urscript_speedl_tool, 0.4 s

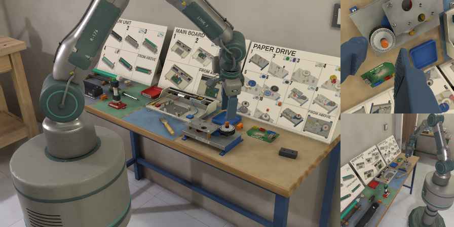R 162 597 1190, -4 96 28, -13 -29 95, 44. Base. Camera 741, -3 46 89, 100 6 0

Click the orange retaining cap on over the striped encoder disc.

speedl(in_tool([0.000, 0.042, -0.144, 0.00, 0.00, 0.00]), a=5)
rq_move(86)
set_base([0.000, 0.000, 0.000])
